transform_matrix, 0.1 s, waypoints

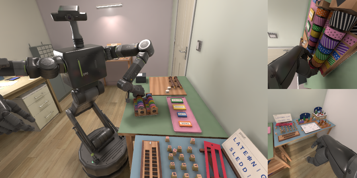R 379 -414 284, 12 45 -88, 97 -26 0, 21, tips 15 21 125, 15 72 125, 6 43 75, -10 40 66, -21 39 60. L 323 226 48, -43 45 -79, -72 -69 0, 24, tips 15 -20 124, 15 -72 125, 7 -45 63, -10 -42 56, -22 -41 51. Base. Camera 847 -412 547, -59 66 -46, 76 64 -6
right matrix: 0.230 0.966 0.120 0.379 0.852 -0.259 0.455 -0.414 0.471 -0.002 -0.882 0.284; gripper: 0.021; thumb: 0.015 0.021 0.125; index: 0.015 0.072 0.125; middle: 0.006 0.043 0.075; ring: -0.010 0.040 0.066; little: -0.021 0.039 0.060
left matrix: 0.546 -0.721 -0.426 0.323 -0.565 -0.693 0.448 0.226 -0.618 -0.004 -0.786 0.048; gripper: 0.024; thumb: 0.015 -0.020 0.124; index: 0.015 -0.072 0.125; middle: 0.007 -0.045 0.063; ring: -0.010 -0.042 0.056; little: -0.022 -0.041 0.051
base: 0.000 0.000 0.000

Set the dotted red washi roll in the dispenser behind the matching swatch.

right matrix: 0.228 0.966 0.121 0.379 0.856 -0.258 0.449 -0.415 0.465 0.001 -0.886 0.284; thumb: 0.014 0.022 0.125; index: 0.016 0.071 0.125
left matrix: 0.490 -0.718 -0.493 0.323 -0.506 -0.696 0.510 0.226 -0.709 0.000 -0.705 0.045; gripper: 0.009; thumb: 0.016 -0.037 0.121; index: 0.017 -0.055 0.122; middle: 0.007 -0.045 0.062; ring: -0.011 -0.042 0.056; little: -0.021 -0.040 0.052
